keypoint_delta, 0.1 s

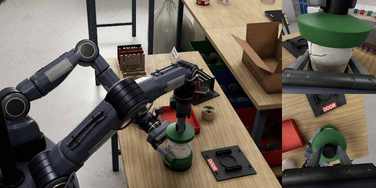R 152 894 1095, 0 100 0, -4 0 -100, 44. L 155 1015 1091, 72 30 -63, -65 -1 -76, 101. Base. Camera 1920, 0 57 82, 100 -1 0

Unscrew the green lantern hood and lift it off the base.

R500500499530500492470500510 L500501499504499504498499498 B500500500
